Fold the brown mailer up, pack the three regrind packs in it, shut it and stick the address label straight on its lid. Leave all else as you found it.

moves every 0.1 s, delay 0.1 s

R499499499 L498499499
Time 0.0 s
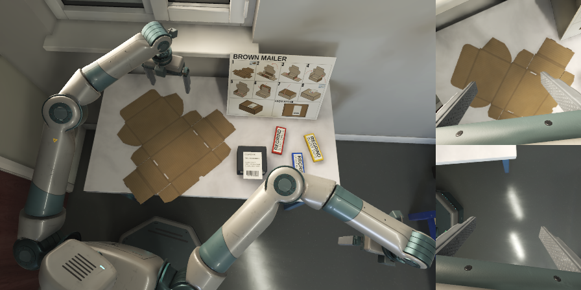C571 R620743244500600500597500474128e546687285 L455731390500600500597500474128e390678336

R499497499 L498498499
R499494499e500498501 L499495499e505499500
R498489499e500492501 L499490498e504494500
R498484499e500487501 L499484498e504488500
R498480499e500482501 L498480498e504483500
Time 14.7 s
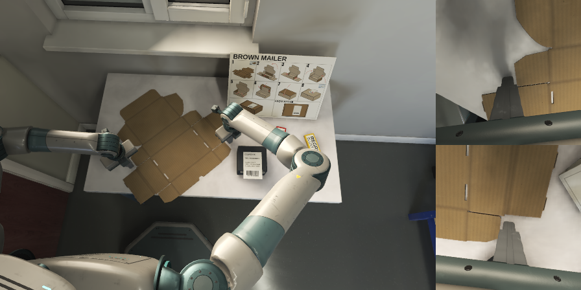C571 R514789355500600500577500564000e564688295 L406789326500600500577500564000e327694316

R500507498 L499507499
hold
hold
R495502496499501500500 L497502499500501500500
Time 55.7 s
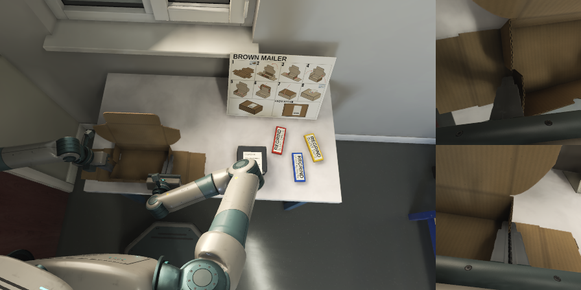C571 R449786336503552586600500496002e524724299 L392787321526597497597474496000e299696294

L528499473496501497500
L511498487
L491493509501500504500
L474488525504499507500
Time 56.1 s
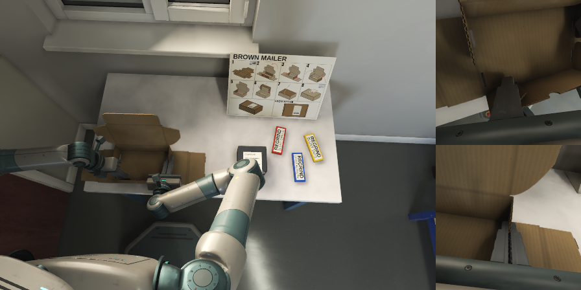C571 R449786336502552586600500498002e525723299 L403787313530595492595469496000e304700297

L459487527505499510500
L451490520505499511500
L443494515504499511500e481478491
L438496514503500511500
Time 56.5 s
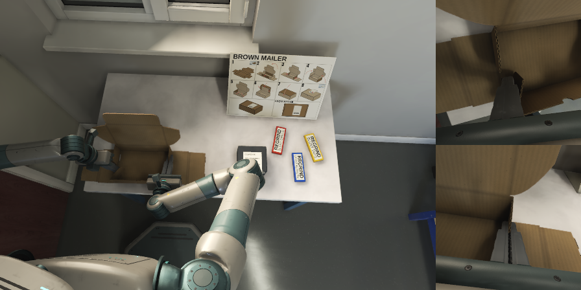C571 R449786336502552586600500498002e525723299 L391783321521598497598479496000e300694296

L434497517502500510500
L434498519501500510500
L434499522500500509500
L439499521500500508500
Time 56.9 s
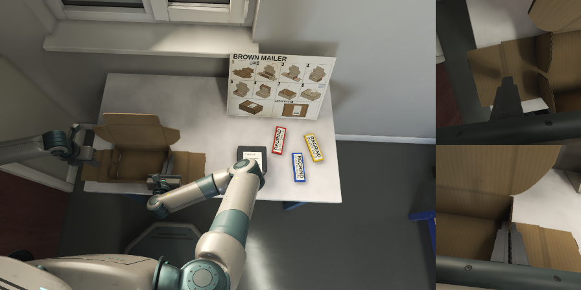C571 R449786336502552586600500497002e525723299 L369782327509600500600491496000e292687291

L453500516500500506500
L469502509500500505500e496494497
L483508504e500498501
L490513502
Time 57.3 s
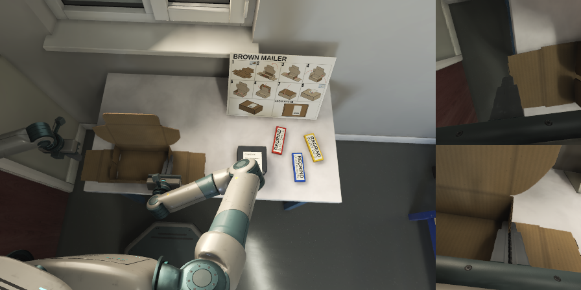C571 R449786336502552586600500497002e525723299 L351783333501600500600499496000e287683286

L495512500
hold
hold
hold
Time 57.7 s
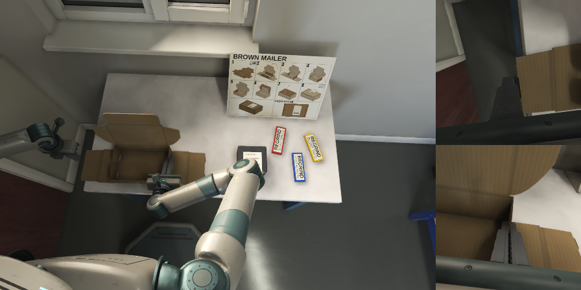C571 R449786336502552586600500497002e525723299 L348787334500600499600500496000e288684286

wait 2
L502504498501499500500
L503509497
L504513497
L505512498
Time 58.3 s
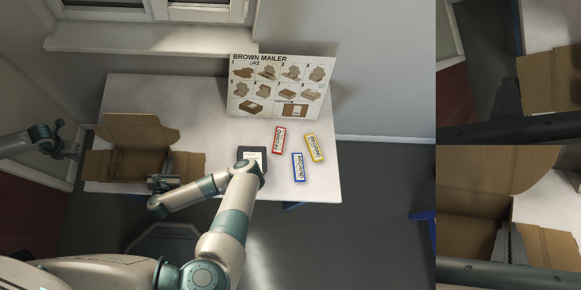C571 R449786336502552586600500497002e525723299 L348788334500600500600500497000e288685286

L510507498
L515502499
L514496499
L511492499500500498500
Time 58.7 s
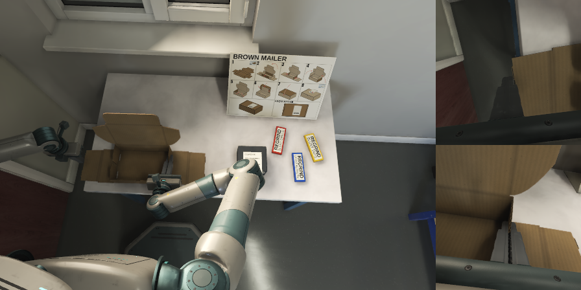C571 R449786336502552586600500497002e525723299 L351792333500600500600500497000e290687288

L509486498500501491500
L509482498499501483500
L511480498499501478500
L513481498499500476500
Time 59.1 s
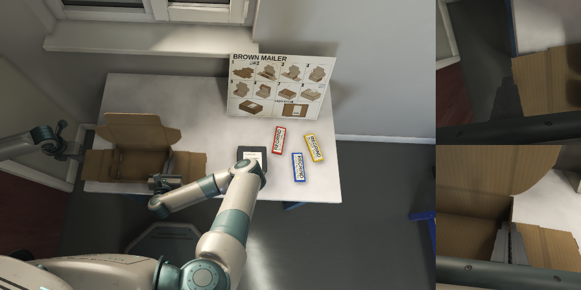C571 R450786336502551586600500497002e525723299 L352788333506600500600494497000e287685285

L519484498500500476500
L525489498500501475500
L531496498500501476500
L535503497500501478500
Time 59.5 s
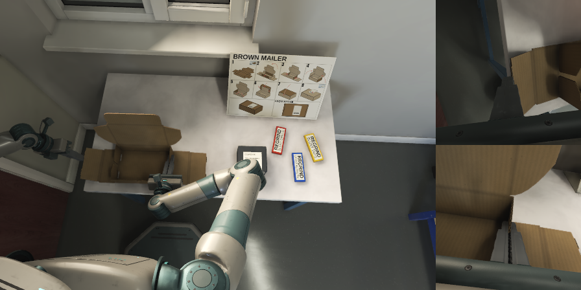C571 R450786336502552586600500497002e526723299 L355783333529596499596471498000e281682277

L529507500505498485500e501510496
L531509497510495492500
L531506496514493498500
L532501495516491501500
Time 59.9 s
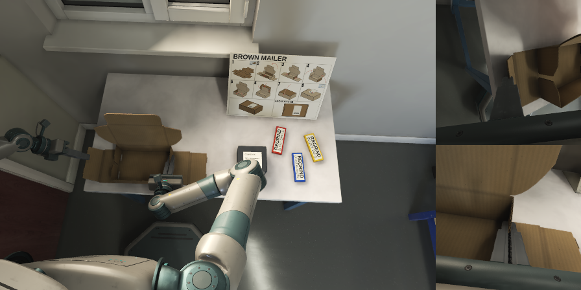C571 R450786336502551586600500497002e526723299 L363780333551586505586449497000e280684273

L534496494518490501500
L537490494520490498500e498521480
L530491496517492496500e499522481
L519494497
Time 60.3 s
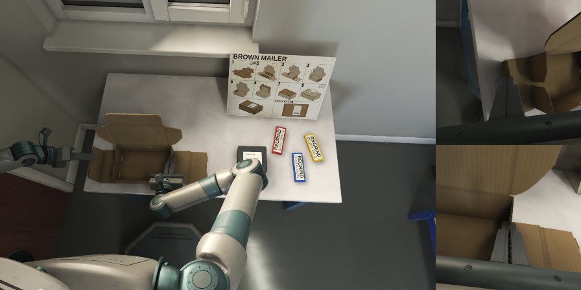C571 R451786336501551586600500499002e527722299 L371777333546585525588453497001e278684269

hold
hold
hold
hold
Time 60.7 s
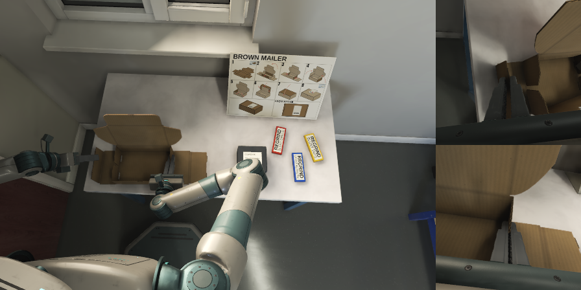C571 R450786336500552586600500500002e527722299 L373776332544583533589454496009e278687266

L493491500501499495513
L477485500500499495500
L469485500497500497500
L467491500493502501500
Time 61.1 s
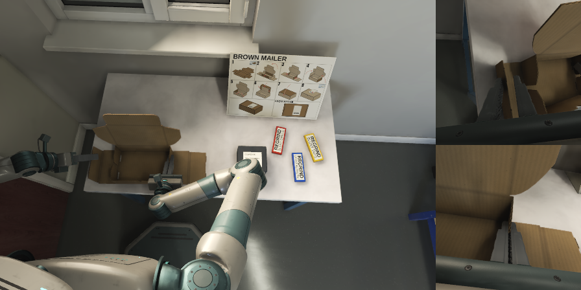C571 R449786336501552586600500498002e525723299 L370774333546582534588452496022e276685264

L473496501489505505500
L476500501486507507500
L477503501484508509500
L478504500484508509500
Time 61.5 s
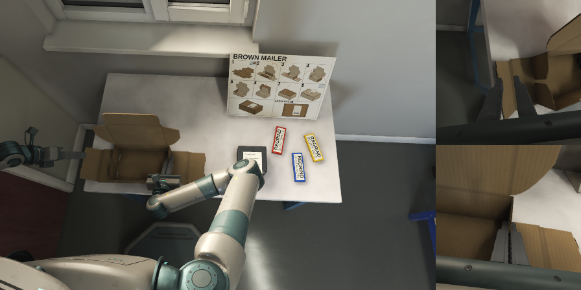C571 R449786336502552586600500497002e525723299 L359773333544587522590456497022e274679264

L485502499489505506500
hold
L499500498498501501500
L501499499
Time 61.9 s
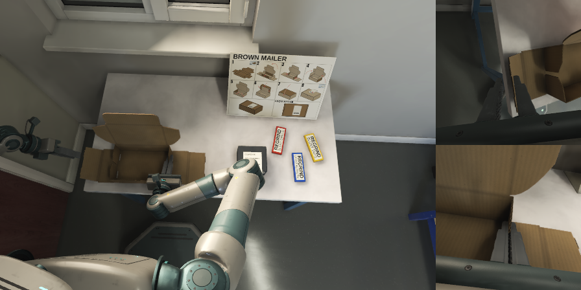C571 R449786336502552586600500497002e525723299 L353774333538592506592462497022e276678269

L501499500500500501500
hold
hold
hold
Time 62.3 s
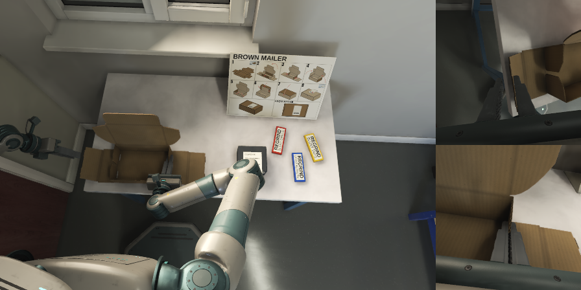C571 R449786336502552586600500497002e525723299 L353774333537593506593463497022e277679270

L500503498496502500478
L499509498493503500500
L498518499
L499525499
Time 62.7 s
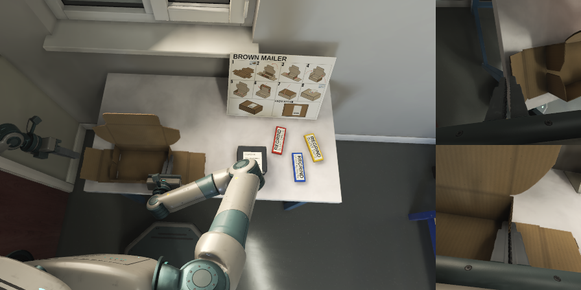C571 R449786336502552586600500497002e525723299 L353775333538593502593462497000e278679271

L505524499
L512517498500500500500
L519505499500500498500
L522497498500500496500e505503508
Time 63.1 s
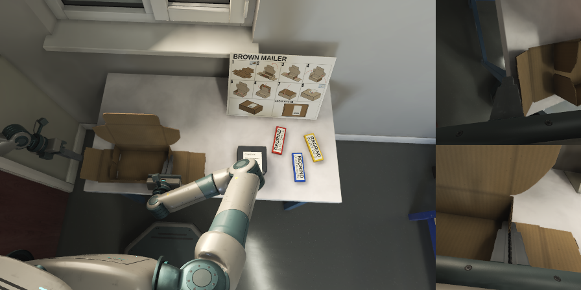C571 R449786336502552586600500497002e525723299 L354783333538593499593462497000e280684274

L525496498500500490500
L526500498500500486500
L525506499505497488500
L523507499510494494500
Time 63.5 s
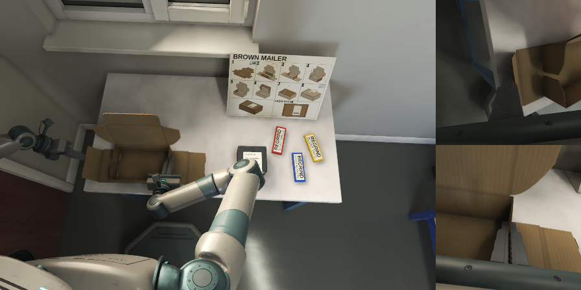C571 R449786336502552586600500497002e525723299 L362783333546589499588454497000e281685275

L522496498515492499500
L523484497517491501500
L524476497518490500500
L523475497518490499500e494510478
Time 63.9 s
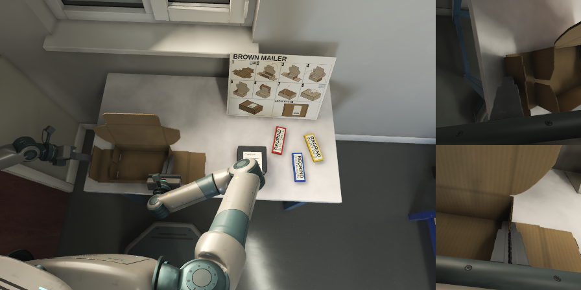C571 R449786336502552586600500498002e525723299 L369783333550586515587450497000e280687271

L517481498513492498500
L510489499507496499500
L504495500
hold
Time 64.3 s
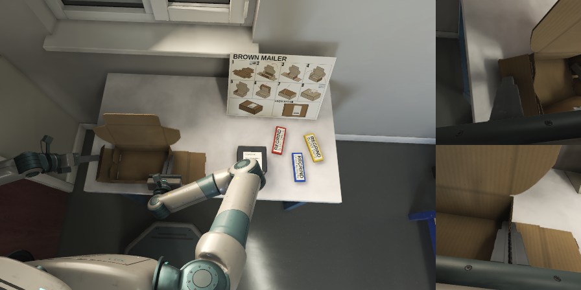C571 R449786336501552586600500498002e525723299 L375776332548581534587450497000e278689265

hold
L501498500506497501526
L503496502512493502500
L514492503517491503500
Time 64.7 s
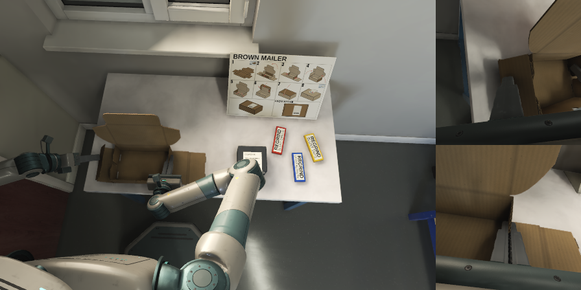C571 R449786336502552586600500498002e525723299 L375776332547581536587450497006e278690264

L525489505518491504500
L534489508517492504500
L536492510515492505500
L534496511514493508500
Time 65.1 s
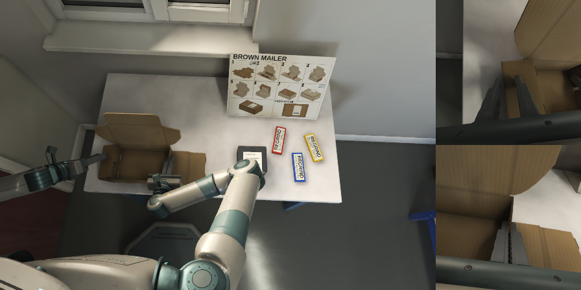C571 R449786336503552586600500497002e525723299 L381773334540573555589455496026e281701261

L531499511514493511500
L523505511514494514500e541548512
L513511511514495516500e538541509
L506517512514496518500e535535506
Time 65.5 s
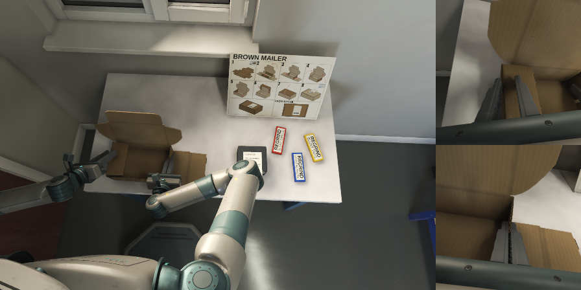C571 R450786336506551586600500494002e524724299 L392771336527566570594466496026e293718264

L502516509513497519500
L501519508512497519500
L500521507510498518500
L501518507508499513500
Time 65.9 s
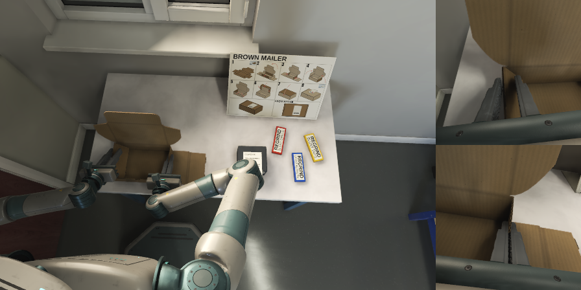C571 R449786336504552586600500495002e524724299 L393777340511558580599487496027e304729265

L501512506505499508500
L500506504503499504500
hold
L499503502500500501500
